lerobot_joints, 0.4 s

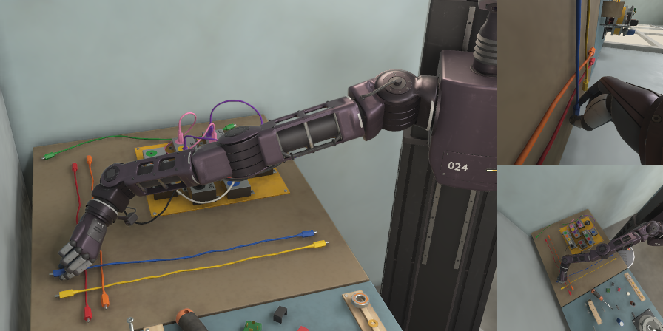R joints 67 56 126 27 -32 -64 -162, 399 -746 5, 40 -68 -62, 87 49 3, 9, tips 11 24 104, 13 55 105, 5 37 62, -8 34 56, -18 33 50. Torso joints 571. Base. Camera 1180 -175 829, -81 -21 -55, -24 97 -1
{"j1.pos": 67.0, "j2.pos": 56.5, "j3.pos": 126.2, "j4.pos": 27.1, "j5.pos": -32.3, "j6.pos": -63.6, "j7.pos": -161.6, "grip.pos": 12, "thumb_x.pos": 11.4, "thumb_y.pos": 23.8, "thumb_z.pos": 104.4, "index_x.pos": 12.9, "index_y.pos": 54.8, "index_z.pos": 105.2, "middle_x.pos": 4.9, "middle_y.pos": 36.6, "middle_z.pos": 62.0, "ring_x.pos": -8.3, "ring_y.pos": 34.1, "ring_z.pos": 55.5, "little_x.pos": -18.0, "little_y.pos": 33.2, "little_z.pos": 49.9, "t1.pos": 571.4, "forward.pos": 0.0, "left.pos": 0.0, "turn_left.pos": 0.0}

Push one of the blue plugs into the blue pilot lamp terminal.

{"j1.pos": 65.8, "j2.pos": 56.9, "j3.pos": 126.9, "j4.pos": 25.6, "j5.pos": -32.1, "j6.pos": -62.9, "j7.pos": -161.1, "grip.pos": 3, "thumb_x.pos": 12.4, "thumb_y.pos": 28.8, "thumb_z.pos": 104.4, "index_x.pos": 12.9, "index_y.pos": 50.8, "index_z.pos": 105.2, "middle_x.pos": 4.7, "middle_y.pos": 36.5, "middle_z.pos": 61.9, "ring_x.pos": -8.3, "ring_y.pos": 34.1, "ring_z.pos": 55.6, "little_x.pos": -17.9, "little_y.pos": 33.2, "little_z.pos": 50.0, "t1.pos": 571.3, "forward.pos": -0.1, "left.pos": -0.1, "turn_left.pos": 0.0}
